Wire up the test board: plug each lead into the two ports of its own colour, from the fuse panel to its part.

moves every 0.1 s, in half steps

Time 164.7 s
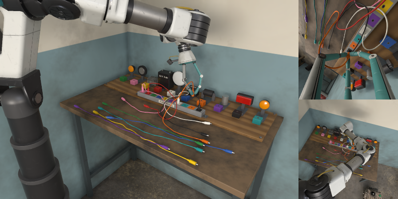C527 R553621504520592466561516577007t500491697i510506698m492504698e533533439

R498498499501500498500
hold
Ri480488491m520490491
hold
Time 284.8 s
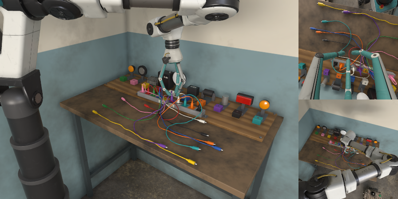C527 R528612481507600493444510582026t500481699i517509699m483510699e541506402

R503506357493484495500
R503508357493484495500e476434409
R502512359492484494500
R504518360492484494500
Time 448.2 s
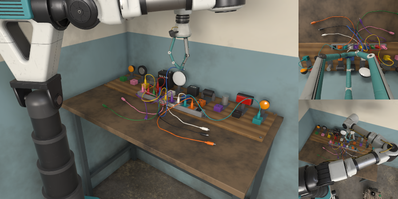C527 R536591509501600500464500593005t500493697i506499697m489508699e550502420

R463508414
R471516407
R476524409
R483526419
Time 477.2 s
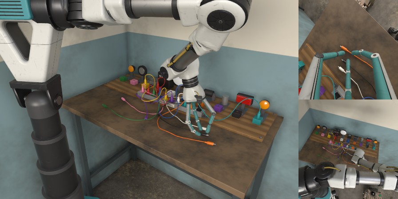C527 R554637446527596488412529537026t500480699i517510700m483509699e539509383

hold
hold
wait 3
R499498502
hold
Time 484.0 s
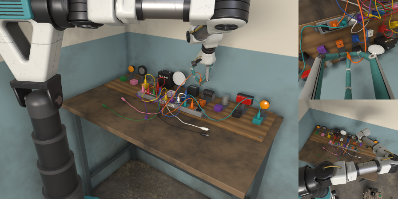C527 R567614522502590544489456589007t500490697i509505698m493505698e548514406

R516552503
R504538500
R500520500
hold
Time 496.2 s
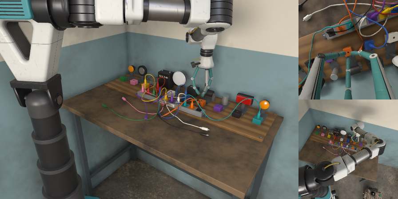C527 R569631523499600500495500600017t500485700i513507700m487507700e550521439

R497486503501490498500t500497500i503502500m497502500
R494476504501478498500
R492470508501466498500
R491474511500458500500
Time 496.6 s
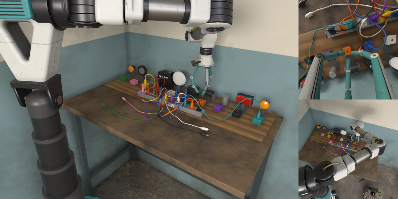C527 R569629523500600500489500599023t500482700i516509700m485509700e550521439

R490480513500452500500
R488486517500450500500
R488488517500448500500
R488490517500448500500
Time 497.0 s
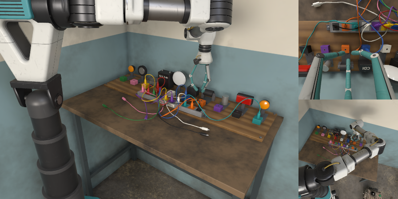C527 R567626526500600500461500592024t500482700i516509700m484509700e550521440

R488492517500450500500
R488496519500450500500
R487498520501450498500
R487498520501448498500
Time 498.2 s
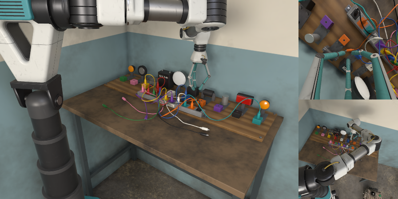C527 R563628534500600500408500539024t500482700i516509700m484509700e548522449

hold
hold
hold
R495516496501494498500i499500500
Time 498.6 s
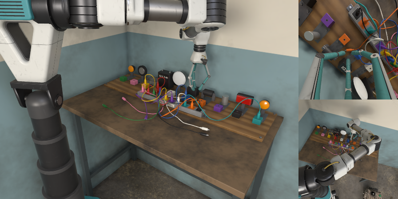C527 R563628535500600500406500534024t500482700i516509700m484509700e548522449

R493536495501488498500
R492556494500484500500
R492564494500486500500
R493562495
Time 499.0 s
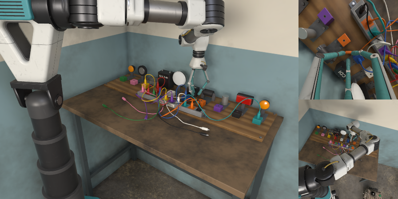C527 R562637534500600500404500527024t500482700i516509700m484509700e548525450

R493556495
R495544496
R496534498
hold
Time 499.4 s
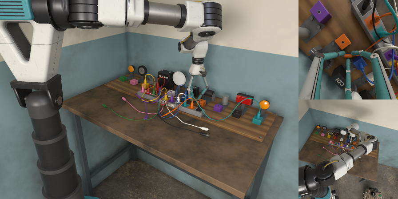C527 R562644534500600500404500526024t500482700i515509700m484509700e547528453

R496508498
hold
hold
Rt500504500i497498500m503498500
Rt500506500i495497500m505497500
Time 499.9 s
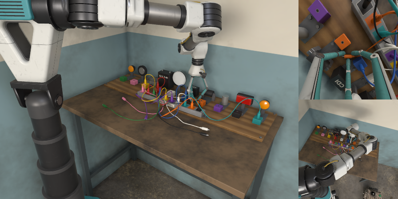C527 R562645534500600500404500526022t500483700i515509700m485509700e547528453

Rt500506500i495497500m505497500
Rt500501500i495497500m501499500
Rt500506498i494496497m507496497
Rt500511496i487493494m514492494
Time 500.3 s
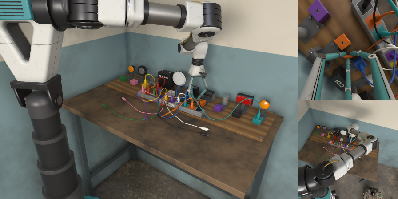C527 R562645534500600500404500526015t500487700i511506700m486507700e547528453

Rt500514495i482491492m520489492
Ri485495494m520489491
Ri489499497m521486491
R496488498t500509497i489500497m520485491
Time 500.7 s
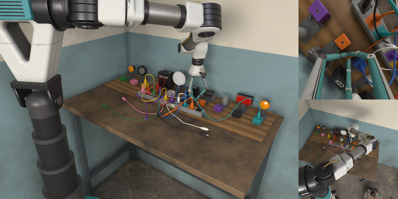C527 R562645534500600500404500526006t500492698i506500697m488508700e547528453

R496476498i489501497m518485492
R498466499i488502497
R498460499
R499458497
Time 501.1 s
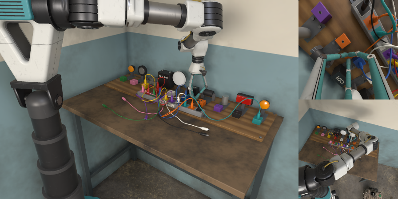C527 R562642534500600500404500526006t500493698i506501697m488508700e547527452

R497460497t500507498i490504498m515486493
R497470497t500508497i490497496m517489493
Rm517490493e499488502
hold
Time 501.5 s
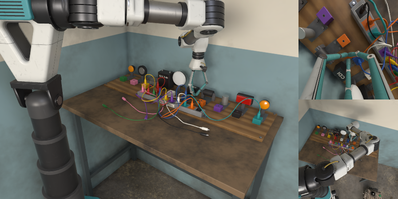C527 R562637534500600500404500526006t500493698i506501697m488508700e548525450

hold
hold
hold
hold
R496492498
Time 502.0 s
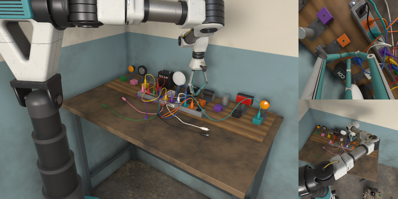C527 R562637534500600500404500526006t500493698i506501697m488509700e548524450

R496474498
R493450497
R490422493
R483400488
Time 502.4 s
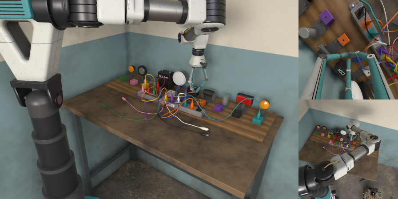C527 R561631534500600500404500526006t500493698i506501697m488509700e548523448

R476386481t500507497m516488493
R468382473
R459384463
R454388454
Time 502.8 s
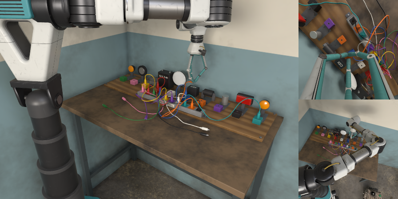C527 R557614530500600500404500526006t500493698i506500697m488508700e550518440

R448398443500506500500
R442408432500512500500t500510497i487497495m519486492
R440424417499524502500
R437438408499532502500i488496495
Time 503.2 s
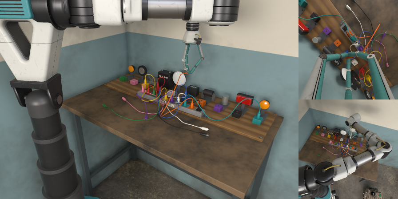C527 R549599521501600501405500532005t500493698i506500697m488508700e551516428

R441456398497538501500
R445474389497542501500
R452492384497542501500
R460506380499542502500
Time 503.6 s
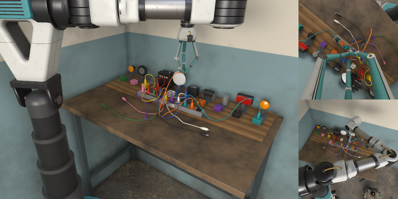C527 R541594504500600500414500551005t500493698i506500697m488508700e550515412

R469520380500540500500
R477532381500540500500
R485544383499538502500e462512386
R493550386499538502500e456516390
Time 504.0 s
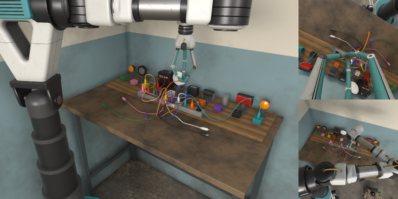C527 R538598488501600500425500567005t500493698i506500697m488508700e545514395

R499558391499538502500e454514395
R503564392497538501500e454502404
R509570397498538499500e454494415
R514576402498538499500e456492425
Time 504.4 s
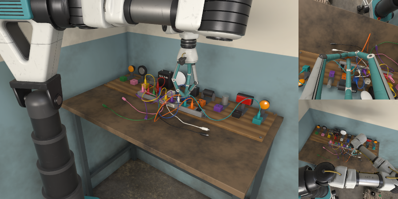C527 R538608469500600500443500582005t500493698i506500697m488508700e538515379

R520580408500538500500e460490437
R523584412500540500500e464496447
R527588418500542500500e470504459
R531592424501544498500
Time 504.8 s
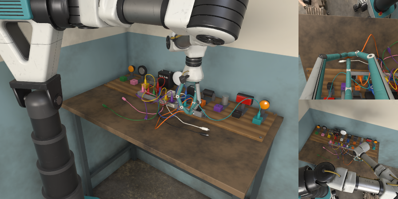C527 R542622455500600500462500592005t500493698i506500697m488508700e532514370

R529594434501546498500
R526594444501544498500e494520493
R523590458500534500500e504524506
R517584470
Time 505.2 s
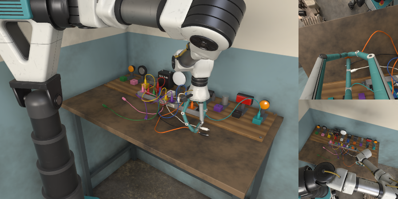C527 R547637445500600500485500599005t500493698i506500697m488508700e530517368

R510570482t500510496m517486492
R504554491t500507497i491497496m513489494e522504529
R500534496t500502499i497499499m505496498e519500526
Rt500499500i501500500m500501500
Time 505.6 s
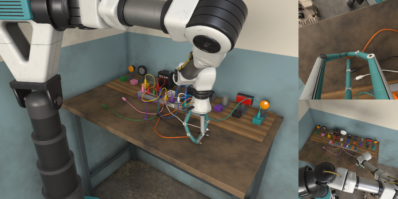C527 R548647443500600500488500599006t500492698i506500697m488508700e532518371

Rt500499500i501501500m499501500
Rt500499500i502501500m499501500
Rt500498500i502502500m498500500
Rt500494500i506504500m496502499
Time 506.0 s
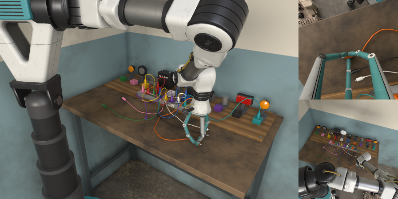C527 R548648443500600500488500599010t500490698i508500697m486510700e533518372

Rt500490501i509508502m494502500
Ri508507502m497501500
Rt500495501i505505502m499500500
Ri502503501
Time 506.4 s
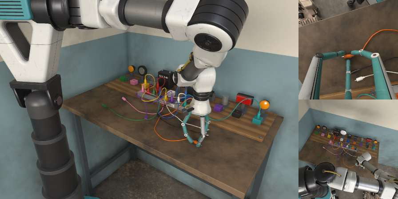C527 R548648443500600500488500599028t500480699i517509699m481511700e533518372

R497492501i501502500
R497484501i499500500m501499499
R496466505498498499500t500504499i494496498m507496498
R492450509496494498500t500501500i499499500m501499500
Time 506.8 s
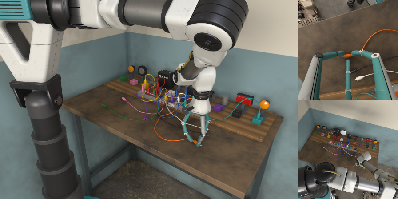C527 R548646443500600500488500599025t500480699i516509699m484510699e532517371

R489450515489482495500t500505499i495497499m505497499
R486458518483470493500t500499501i503502501m498501501e521492533
R484472521478460490500e533496549
R483480523476456490500i503502501e538498558
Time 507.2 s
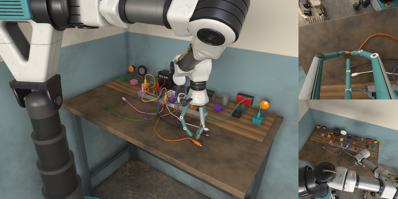C527 R547639445503600493476507597023t500482700i516509699m485509699e534515374

R481486524475454492500t500499500e541502568
R480490526475454492500m499500500
R477492529475454492500
R477496529476456490500
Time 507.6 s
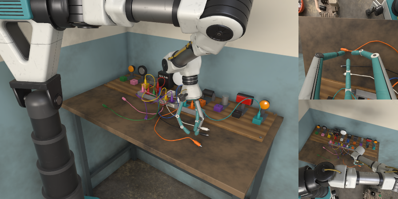C527 R545637448511598482453521586026t500481700i517509700m484509700e541515385

R481498520483468493500
R488498512
hold
R496498498498498499500
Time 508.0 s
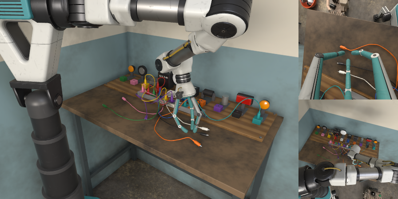C527 R543637450517596477443529577026t500481700i517509700m483509700e544515392

R498498499
hold
R499498497500498500500t500503500i497499500m503499500
R504504486500488500500t500505498i494497498m506496498
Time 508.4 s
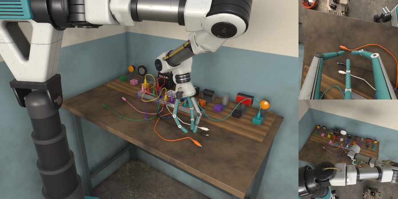C527 R543637450517596476442529576024t500481700i516509700m484509700e544515393

R508512475499476497500t500518494i478487491m522487491e496484494
R514520467497466497500t500504499i496497499m504497499e498480495
R515522465497462497500t500512496i485491494m515492494e499474502
R516524468497466497500t500493503i508506504m492506504e502474505
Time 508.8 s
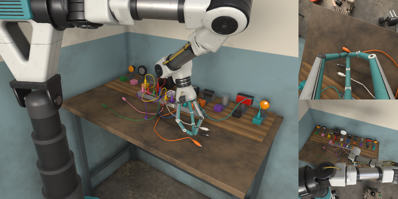C527 R545640446522595478432531567000t500492696i505502696m495502696e544513392

R513524471499470497500
R510526476498480499500
R510526482
R507522490i501500500
